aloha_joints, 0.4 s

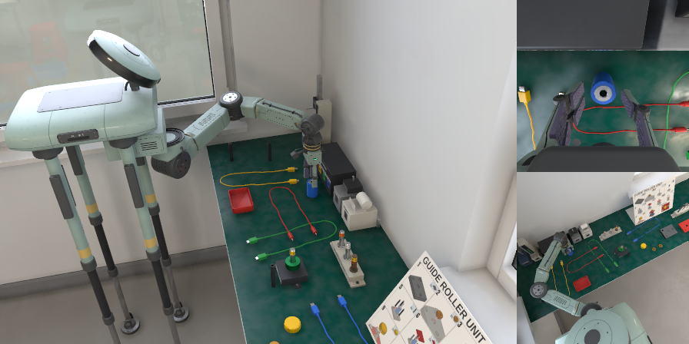R joints -45 103 91 93 -103 -88 -48, 765 -19 82, 0 0 -100, 0 -100 0, 62. Torso joints 612. Base. Camera 322 -1508 1175, 12 82 -56, 98 -19 -6
[-0.791, 1.801, 1.591, 1.630, -1.801, -1.538, -0.835, 0.52, 0.612, 0.000, 0.000, 0.000]

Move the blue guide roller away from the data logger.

[-0.792, 1.784, 1.613, 1.640, -1.780, -1.514, -0.840, 0.52, 0.613, 0.000, 0.000, 0.000]
